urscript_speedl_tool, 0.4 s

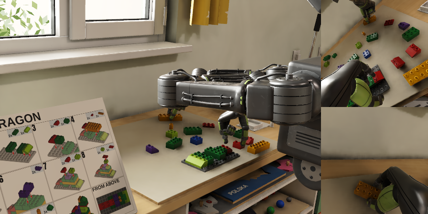R 70 529 1671, -33 94 -6, -18 0 98, 16, tips 15 25 124, 16 66 126, 6 45 63, -10 42 56, -22 41 51. L 273 494 1315, 12 99 -11, 71 -16 -68, 31, tips 15 -16 124, 15 -82 126, 7 -44 74, -10 -40 66, -22 -39 60. Base. Camera 558, 2 28 96, 100 -6 0

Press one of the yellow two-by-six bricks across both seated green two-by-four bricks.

speedl(in_tool([0.001, -0.001, -0.001, 0.00, 0.00, 0.00]), a=5) # right
rq_move(253) # right
set_thumb([0.002, 0.002, 0.001]) # right
set_index([0.000, 0.000, 0.000]) # right
set_middle([0.000, 0.000, 0.000]) # right
set_ring([0.001, 0.003, -0.003]) # right
set_little([-0.001, 0.002, 0.000]) # right
speedl(in_tool([0.000, 0.001, -0.004, 0.00, 0.00, 0.01]), a=5) # left
rq_move(173) # left
set_thumb([0.000, 0.009, 0.001]) # left
set_index([0.000, 0.001, -0.003]) # left
set_middle([0.000, 0.000, 0.000]) # left
set_ring([0.000, 0.000, 0.000]) # left
set_little([0.000, 0.000, 0.000]) # left
set_base([0.000, 0.000, 0.000])
